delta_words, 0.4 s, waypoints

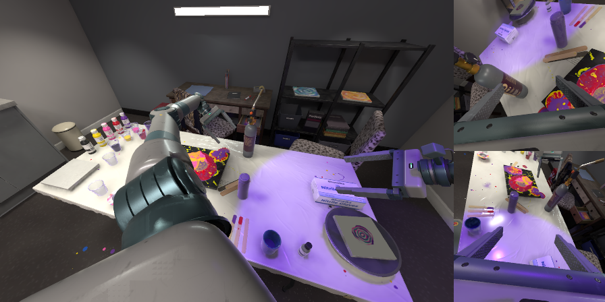R 404 403 341, -53 67 53, 55 -21 81, 128. L -4 532 763, 66 66 -37, -70 36 -62, 128. Camera 738, 0 66 75, 100 0 0

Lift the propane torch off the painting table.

R left 28 down 10 away 29 tipaway 4 cw 15 tipleft 14 L right 35 down 53 away 23 tipnear 15 ccw 25 tipright 4
